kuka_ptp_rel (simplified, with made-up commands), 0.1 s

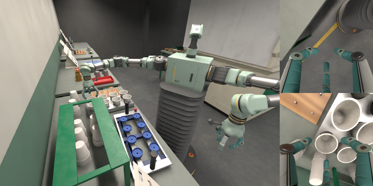R joints 71 77 -72 61 -127 106 69, 410 -672 134, 0 0 -100, 48 88 0, 87, tips 0 -52 146, 45 26 147, -44 26 146. L joints 115 64 -118 124 -113 95 -108, 390 320 193, 0 0 -100, -72 -69 0, 48, tips 0 32 146, 27 -16 147, -28 -16 147. Torso joints 389. Base. Camera 972 207 708, -73 -48 -49, -56 83 2

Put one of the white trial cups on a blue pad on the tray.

R: PTP_REL {A1 -1.90, A2 -0.61, A3 0.23, A4 -0.82, A5 1.39, A6 -2.37, A7 0.84}
R: GRIP(87.9)
